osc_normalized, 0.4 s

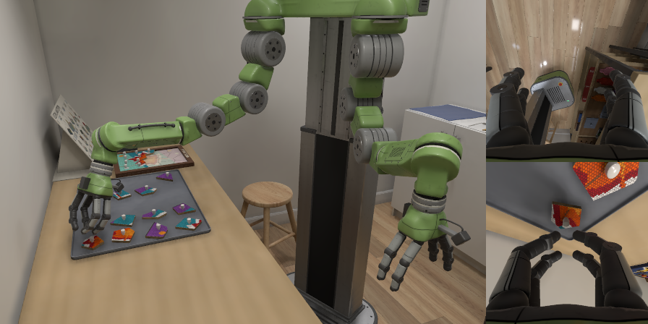R 728 -262 66, 48 13 -87, -26 97 0, 18, tips 18 -17 147, 18 17 147, -18 17 147, -18 -17 146. L 336 465 96, 0 0 -100, 93 -36 0, 126, tips 18 74 147, 18 -74 147, -18 -74 147, -18 74 147. Base. Camera 1050 674 601, -66 -66 -37, -71 71 -1

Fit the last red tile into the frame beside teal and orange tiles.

[0.007, 0.013, -0.013, 0.001, -0.005, 0.011, 0.72, 0.000, 0.000, 0.000, 0.000, 0.000, 0.000, 0.000, 0.000, 0.000, 0.000, 0.000, 0.000, 0.000, 0.000, 0.000, 0.000, 0.000, 0.000, -1.00, 0.000, 0.000, 0.000, 0.000, 0.000, 0.000, 0.000, 0.000, 0.000, 0.000, 0.000, 0.000, 0.000, 0.000, 0.000]
